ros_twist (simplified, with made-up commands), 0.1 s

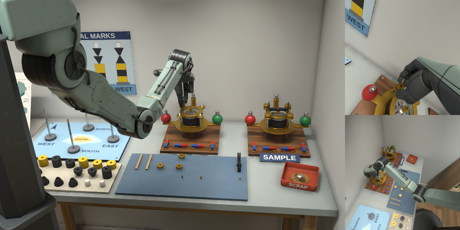R 771 206 152, 0 0 -100, 85 52 0, 20, tips 20 36 148, 31 75 150, 7 74 149, -13 52 67. Base. Camera -397 -781 878, 66 59 -46, 64 -76 -6

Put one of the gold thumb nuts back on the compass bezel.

twist: {linear: {x: -0.001, y: 0.000, z: 0.033}, angular: {x: 0.00, y: 0.00, z: 0.00}}
gripper: {position: 0.024}
thumb: {thumb_x: 0.000, thumb_y: -0.027, thumb_z: -0.001}
index: {index_x: 0.000, index_y: 0.023, index_z: 0.000}
middle: {middle_x: 0.000, middle_y: 0.023, middle_z: 0.000}
ring: {ring_x: 0.000, ring_y: 0.000, ring_z: 0.000}
cmd_vel: {linear: {x: 0.000, y: 0.000}, angular: {z: 0.00}}
